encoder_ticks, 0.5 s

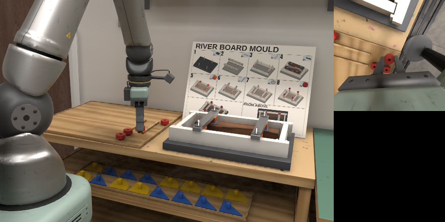R joints 36 22 34 124 -19 39 -102, 444 -51 61, 0 0 -100, -92 -39 0, 28. Torso joints 472. Base. Camera -430 -472 375, 90 35 -27, 36 -93 2
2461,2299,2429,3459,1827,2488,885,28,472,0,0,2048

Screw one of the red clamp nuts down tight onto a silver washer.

2571,2348,2440,3243,1845,2662,654,1,472,0,0,2048
